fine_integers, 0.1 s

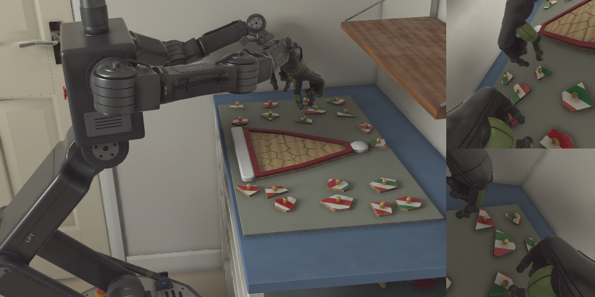R 629 149 71, 0 0 -100, 94 34 -1, 11, tips 15 28 125, 15 65 126, 6 44 74, -10 40 66, -22 39 59. L 603 308 73, 0 -1 -100, -65 76 -1, 11, tips 15 -28 125, 15 -65 126, 6 -43 74, -10 -40 66, -22 -39 60. Base. Camera -10 -1425 757, 20 87 -44, 97 -25 -4
62938,14917,7079,-18025,-25717,94,1106,1520,2822,12453,1504,6499,12551,626,4359,7434,-986,4001,6568,-2166,3906,5950,60302,30772,7287,10822,-29423,122,1108,1485,-2828,12457,1526,-6527,12559,631,-4345,7429,-967,-4025,6616,-2166,-3909,5994,0,0,0

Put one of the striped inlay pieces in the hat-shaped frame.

62939,14985,6461,-18036,-25718,93,1137,1527,2803,12458,1476,6540,12556,620,4352,7437,-988,4002,6576,-2145,3907,5958,60302,30774,7287,10828,-29434,137,1172,1518,-2741,12499,1478,-6531,12569,624,-4336,7476,-967,-4021,6665,-2145,-3885,6027,-20,-17,-3
